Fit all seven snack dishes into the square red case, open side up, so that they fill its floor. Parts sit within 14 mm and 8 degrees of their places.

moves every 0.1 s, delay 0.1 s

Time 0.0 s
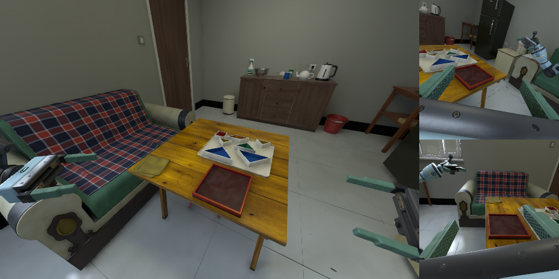C532 R577568296412507548544473586110e610612211 L418566317596507526527500404110e365589230 E507532

hold
B502498497
B508494488
B515488475
B523482462
B530476452
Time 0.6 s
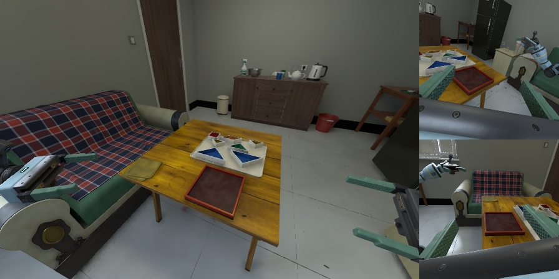C532 R577567296412507548544473586110e610612211 L418566317596507526527500404110e365589230 E508532

B535472443
B539468435
B543464429
B545461425
B546461423
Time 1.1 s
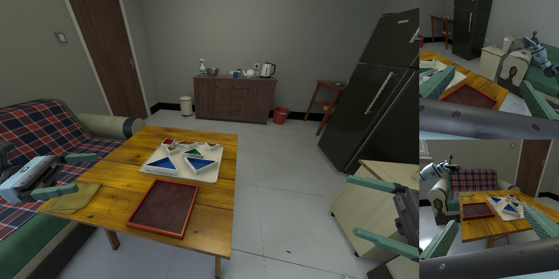C532 R577568296412507548544473586110e610612210 L418566317596507526526500404110e365589230 E508532

B546461423
B544463426
B541465431
B537468437
B533473445
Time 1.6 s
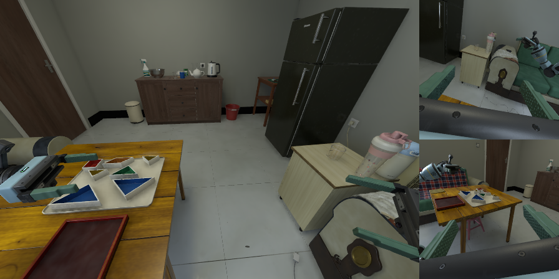C532 R577568296412507548544473586110e609612210 L418566317596507526526500404110e365589230 E507532

B527478455
B521484466
B513490479
B506496491
B503499500
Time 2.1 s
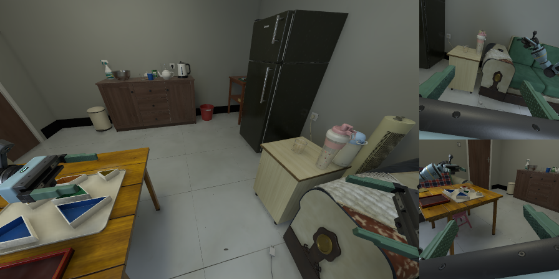C532 R577568296412507547544473586110e609612210 L418566317596507526526500404110e364589230 E507532

B507499505
B515497509
B522495512
B528494515
B534493518
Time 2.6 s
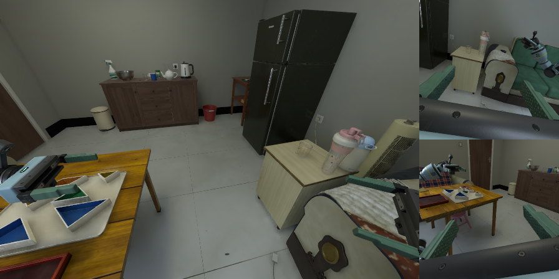C532 R577568296412507548544473586110e609612211 L418566317596507527527500404110e365589230 E507532

B540492522
B545492525
B550491528
B554490530
B558489532
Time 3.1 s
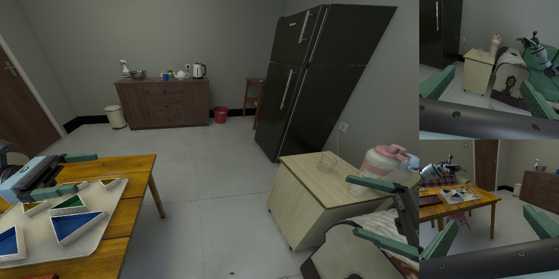C532 R577568296412507548544473586110e610612211 L418566317596507527527500404110e365589230 E507532

B562489534
B565488536
B567488538
B569488539
B571488540
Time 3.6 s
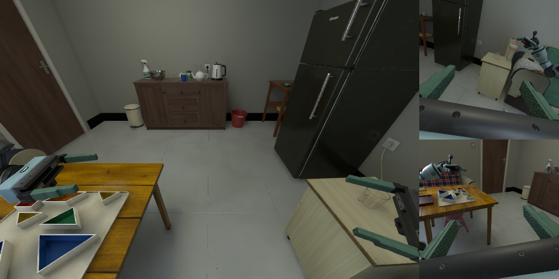C532 R577568296412507548544473586110e609612211 L418566317596507527527500404110e365589230 E507532

B572487540
B572487540
B572487540
B571487540
B569488539
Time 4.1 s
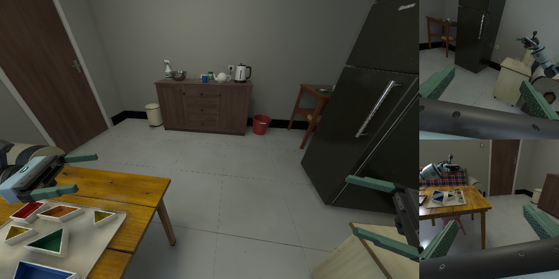C532 R577568296412507547544473586110e609612211 L418566317596507527527500404110e365589230 E507532

B567488537
B564489536
B561489534
B558489532
B553490530
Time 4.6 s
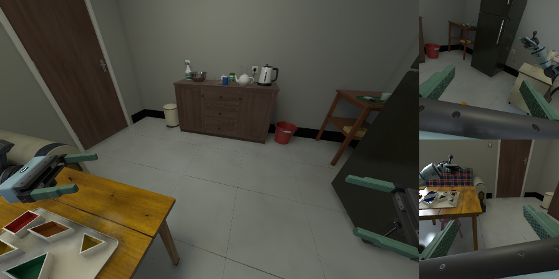C532 R577568296412507547544473586110e609612210 L418566317596507527527500404110e365589230 E507532

B549491528
B544492525
B539492521
B533493518
B526495515
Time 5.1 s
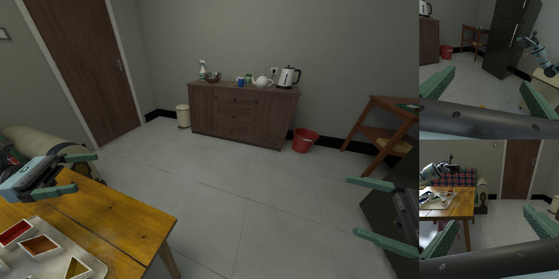C532 R577568296412507547544473586110e609612210 L418566317596507526527500404110e364589230 E507532

B520496512
B514497508
B508498504
B503499503
B502498507
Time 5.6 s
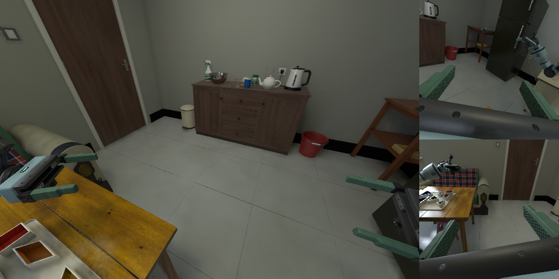C532 R577568296412507547544473586110e609612211 L418566317596507526527500404110e365589230 E507532

B503495514
B506491523
B509488532
B511485539
B513483546
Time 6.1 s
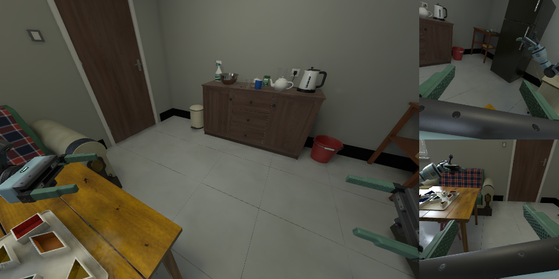C532 R577568296412507548544473586110e610612211 L418566317596507526527500404110e365589230 E507532

B515480553
B516478559
B518476565
B520475570
B521474574
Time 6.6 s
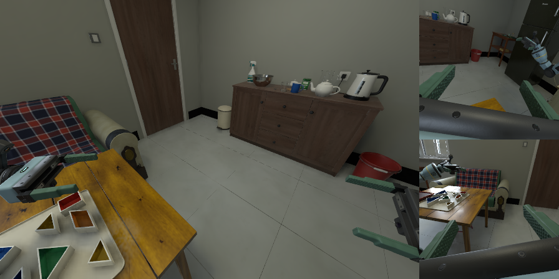C532 R577568296412507548544473586110e610612211 L418566317596507527527500404110e365589230 E507532

B522473577
B522472580
B523471582
B524470583
B524470583
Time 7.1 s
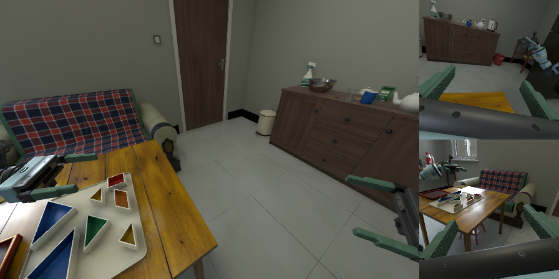C532 R577568296412507547544473586110e610612211 L418566317596507527527500404110e365589230 E507532

B523471581
B522472580
B522472578
B521473575
B520475571
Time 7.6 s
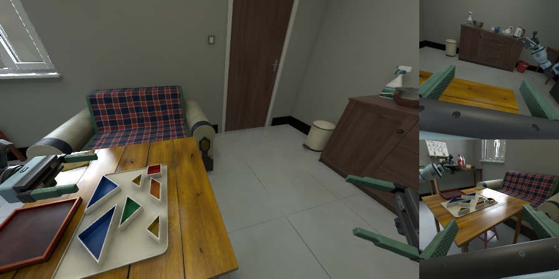C532 R577568296412507547544473586110e609612211 L418566317596507527527500404110e365589230 E507532

B518477565
B517478560
B515480554
B513483548
B511485540
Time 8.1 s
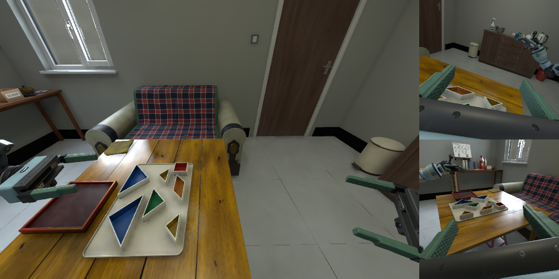C532 R577568296412507547544473586110e609612211 L418566317596507527527500404110e364589230 E507532

B508488533
B506491525
B504494517
B502497508
hold
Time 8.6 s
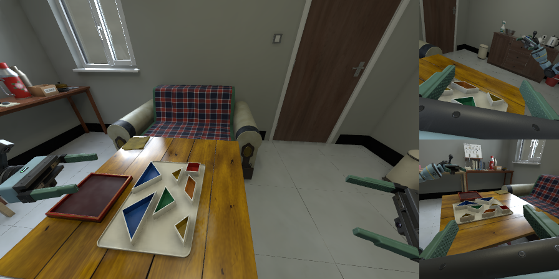C532 R577568296412507547544473586110e609612211 L418566317596507526527500404110e365589230 E507532

hold
E503502
E521513
E551531
E583551
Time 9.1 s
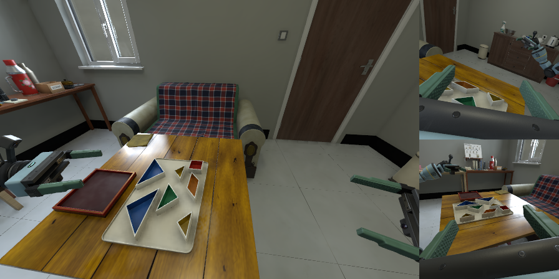C535 R582567290416507554551473582110e608611203 L425565323598507519519500402110e365588241 E512535

E603562
E602562
E580549
hold
hold
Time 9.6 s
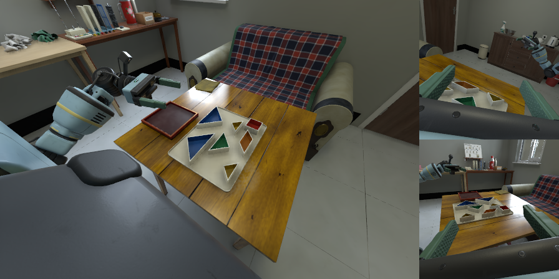C551 R601560250450507586582473550110e585605160 L477559350596507473473500404110e386582303 E539551

hold
hold
hold
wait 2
L504506499500499501460
L509513497501499502460
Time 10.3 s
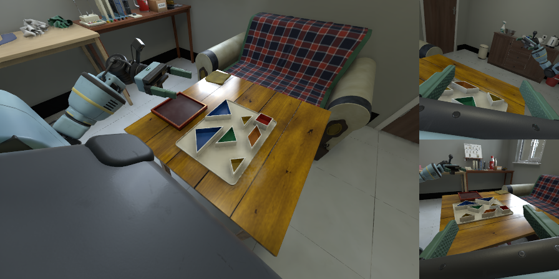C552 R602560247452507587583473548110e584605158 L480559350595507471471500404110e387582306 E540552

L516522495502496506460
L522529494503493510460
L525535493503491513460
L526537493503490514460
L525537492502490514467
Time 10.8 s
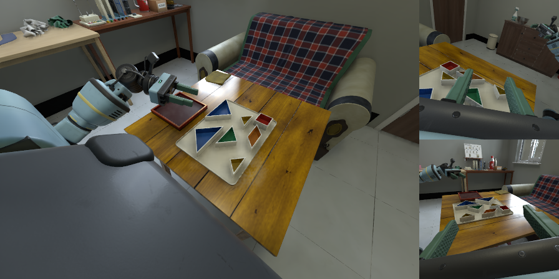C552 R602560248452507587583473548110e584605158 L490574347595524482481500402040e385580305 E540552

L525538492502490515500
L526538493501490515500
L526537493501490515500e507481521
L524536492500490514500e515496518
L522534493500490513500e522514512
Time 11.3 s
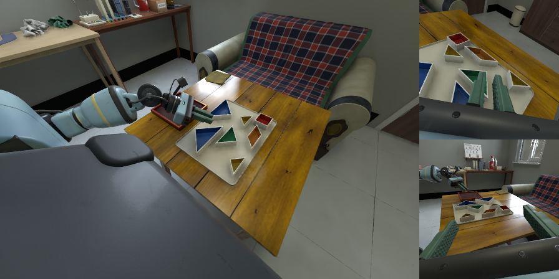C552 R602560247452507587583473548110e584605158 L504594343587550500500500400014e387572313 E540552

L520530494500492512500e525524507
L518524495500494509500e524524503
L513517496500496506500
L508511497
L504506498
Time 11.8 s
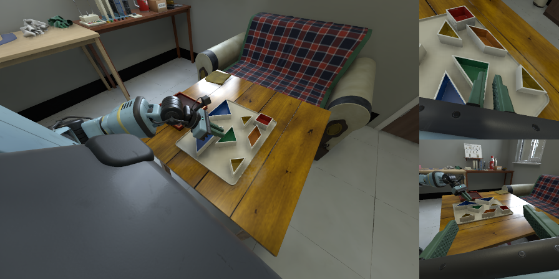C552 R602560248452507587583473548110e583605158 L513608340577563509511500401014e398582315 E540552

L501502500
hold
hold
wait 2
L503504500
L508509501499500500500
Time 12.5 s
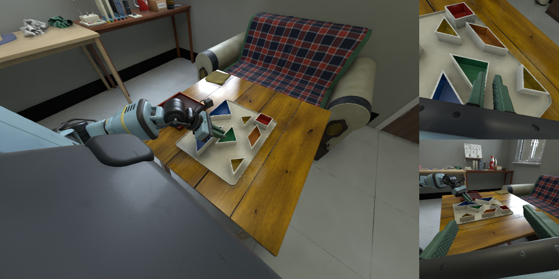C552 R602560248452507587583473548110e584605158 L514609340577563509511500401014e398583314 E540552

L512515502499500501500
L514518502
L512517502
L510515501
L507514500499499500500
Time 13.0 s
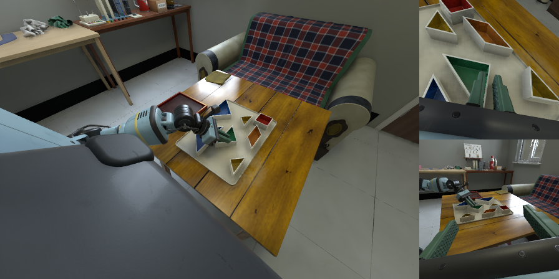C552 R602560248452507587583473548110e584605158 L521618341576564508511500401014e405590314 E540552

L506514501
L504512501
L503507500
L501504500
hold
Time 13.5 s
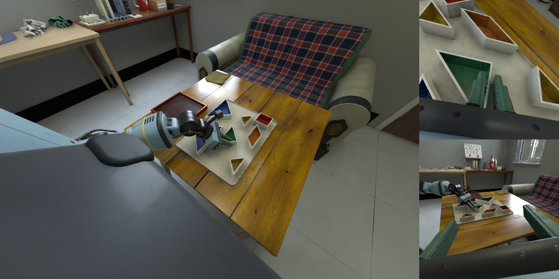C552 R602560248452507587583473548110e584605158 L523623341576564508512499401014e408593312 E540552

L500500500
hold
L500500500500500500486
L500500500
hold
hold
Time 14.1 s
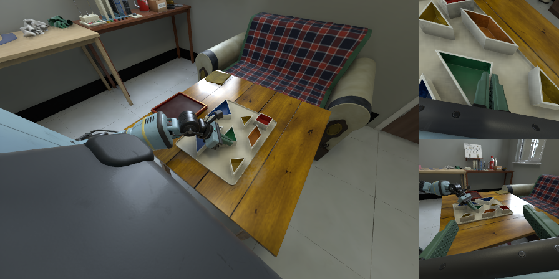C552 R602560248452507587583473548110e584605158 L523623341576564509512499401003e408593312 E540552

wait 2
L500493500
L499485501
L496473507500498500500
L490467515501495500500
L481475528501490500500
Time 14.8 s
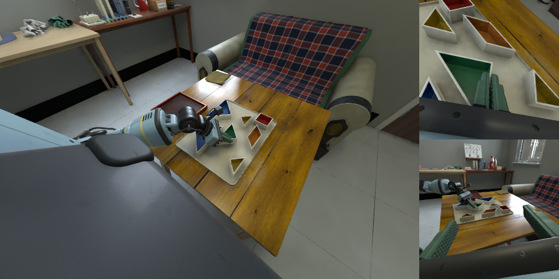C552 R602560247452507587583473548110e583605158 L521615343576564510514499401005e406589315 E540552

L473487538501485500500
L469497544500483500500
L468500546501482500500
L468502545501482500500
L468503545501482500500e490494498
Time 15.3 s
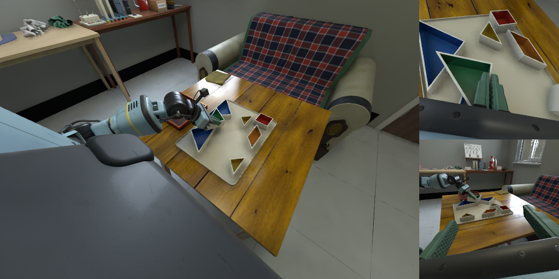C552 R602560247452507587583473548110e583605158 L506610364570564532542500409003e398584314 E540552

L468503545501483500500
L467502545501483500500
L468502543501483500500
L469502541501483501500
L473502535501487501500
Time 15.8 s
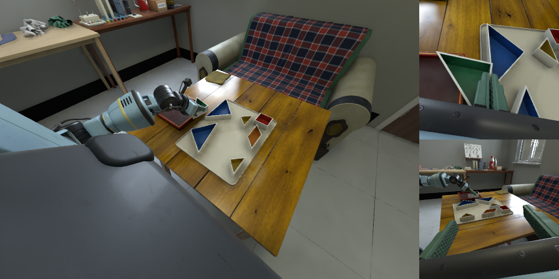C552 R602560247452507587583473548110e584605158 L489611388556564553568501427003e397583313 E540552

L479501528500491500500
L485501520500495500500
L491500512
L496500505
hold
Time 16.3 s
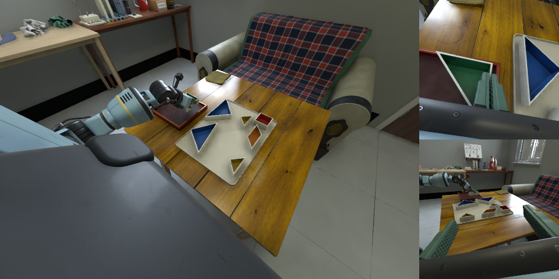C552 R602560247452507587583473548110e584605158 L480612400549564559576501435003e397582314 E540552

L500500500
hold
L501500500
L505502501500499500500
L510504503
L515505504500498500500
L516507503500498500500
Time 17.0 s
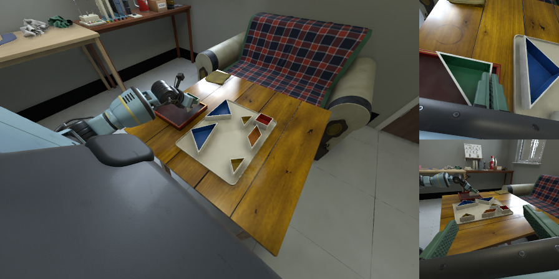C552 R602560247452507587583473548110e584605158 L483613401548564560577501436003e402585315 E540552

L511508502500498500500
L506509501
L504510500
L503510500
L502508500
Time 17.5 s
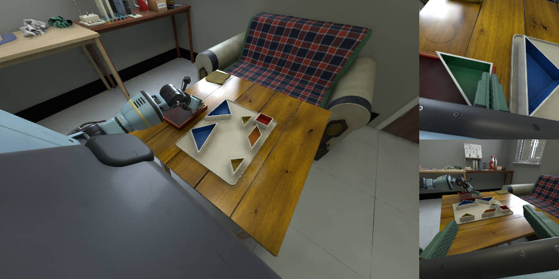C552 R602560247452507587583473548110e584605158 L488618402547564561579501438003e407589315 E540552

L501506500
hold
L500502500
hold
hold
L500502500499500500511
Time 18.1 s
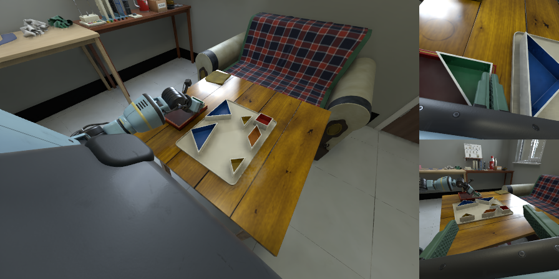C552 R602560247452507587583473548110e584605158 L488620402547564561579502438003e407589315 E540552

hold
hold
hold
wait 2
L500491500
L501482499
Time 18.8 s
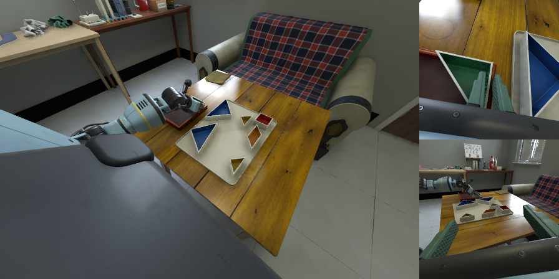C552 R602560247452507587583473548110e584605158 L488620402547564561579501438014e407589315 E540552

L507472493
L516468484500500501500
L526477473499500501500
L534491464498500501500
L538500460498500501500
